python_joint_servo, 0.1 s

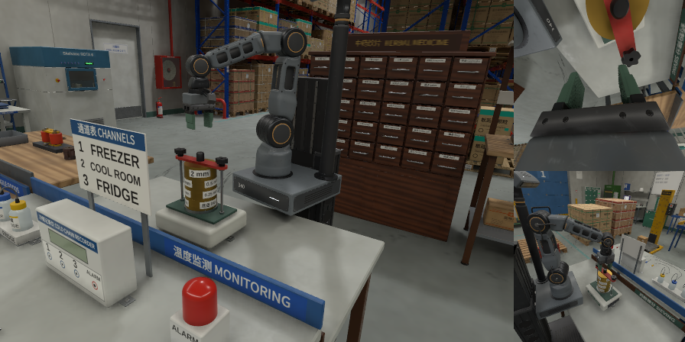R joints 21 -14 125 0 69 72, 328 -103 354, 0 0 -100, 100 -4 0, 56. Torso joints 513. Base. Camera 956 799 546, -68 -67 -31, -71 70 3
arm.servo_j([0.365, -0.246, 2.183, -0.003, 1.203, 1.248])
arm.gripper.move(0.056)
torso.move(0.513)
base.move(0.000, 0.000, 0.000)

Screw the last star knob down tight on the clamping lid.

finish()
